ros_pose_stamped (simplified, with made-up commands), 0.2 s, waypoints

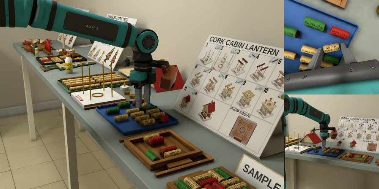R 639 -65 32, 0 0 -100, 88 48 0, 50. Camera 49 -1037 431, 49 81 -31, 86 -52 0
pose: {position: {x: 0.6393, y: -0.0650, z: 0.0317}, orientation: {x: -0.509, y: -0.861, z: 0.000, w: 0.001}}
gripper: {position: 0.0503}

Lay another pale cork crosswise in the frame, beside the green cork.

pose: {position: {x: 0.6393, y: -0.0650, z: 0.0318}, orientation: {x: -0.509, y: -0.861, z: -0.001, w: -0.002}}
gripper: {position: 0.0403}
